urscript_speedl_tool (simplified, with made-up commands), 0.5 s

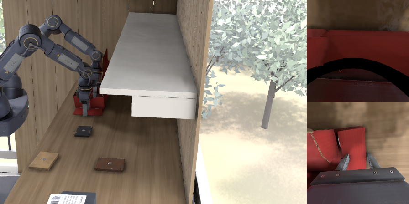R -306 818 1839, 0 100 9, -1 9 -100, 56. L -291 821 2057, -1 93 -37, -5 -37 -93, 0. Base. Camera 836, 2 38 93, 100 -5 0

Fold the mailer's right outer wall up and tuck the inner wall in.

right: speedl(in_tool([-0.001, -0.021, -0.012, 0.31, -0.01, 0.00]), a=5)
right: rq_move(126)
left: speedl(in_tool([0.000, 0.001, 0.000, 0.00, 0.00, 0.00]), a=5)
left: rq_move(254)
set_base([0.000, 0.000, -0.002])
